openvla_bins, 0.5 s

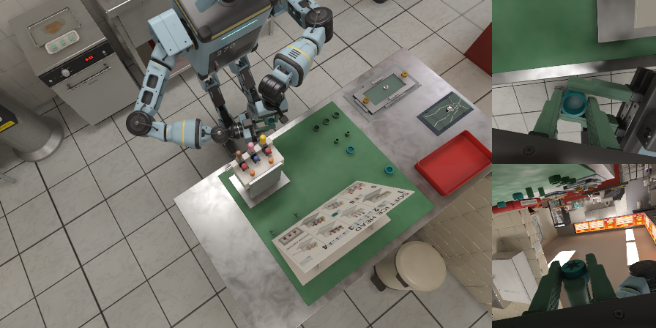R 100 -166 1185, 97 -25 4, -25 -89 38, 31. L 98 -171 1172, 6 37 93, -97 25 -4, 30. Base. Camera 1180, -6 -37 -93

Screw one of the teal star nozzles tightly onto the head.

128 128 128 128 128 128 0 128 128 128 127 129 128 105 128 128 128
